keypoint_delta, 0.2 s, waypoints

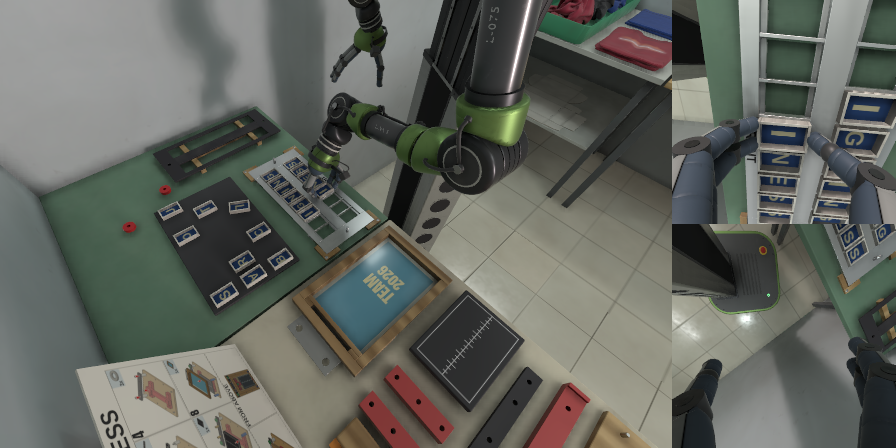R 83 497 902, -21 98 -4, -96 -22 -19, 126, tips 0 -75 146, 12 74 147, -12 74 147. L -13 658 602, -2 100 6, -76 3 -65, 49, tips 0 33 145, 12 -33 146, -12 -33 147. Base. Camera 1534, 3 81 59, 100 -4 0

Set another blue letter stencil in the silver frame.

R500500500t500500500i500500500m500500500 L498502508514498496491502478t500487497i500511498m500511498 B500500500
